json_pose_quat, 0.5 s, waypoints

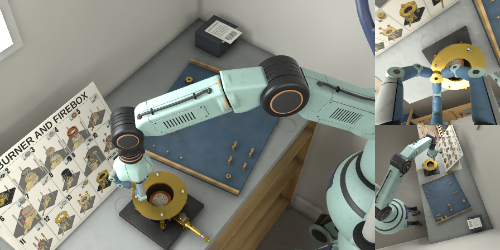R 468 461 137, 0 0 -100, -85 -53 0, 19, tips 0 -19 132, 14 8 132, -15 7 132. Base. Camera -48 901 1229, 39 -49 -78, -79 -61 0
{"arm": {"position": [0.468, 0.461, 0.137], "rotation": [0.000, -0.873, 0.487, -0.001], "gripper": 0.019, "thumb": [0.000, -0.019, 0.132], "index": [0.014, 0.008, 0.132], "middle": [-0.015, 0.007, 0.132]}, "base": [0.000, 0.000, 0.000]}

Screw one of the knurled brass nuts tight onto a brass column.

{"arm": {"position": [0.467, 0.463, 0.129], "rotation": [0.002, -0.873, 0.489, 0.000], "gripper": 0.004, "thumb": [0.000, -0.014, 0.128], "index": [0.006, 0.004, 0.127], "middle": [-0.008, 0.002, 0.128]}, "base": [-0.001, 0.000, 0.000]}
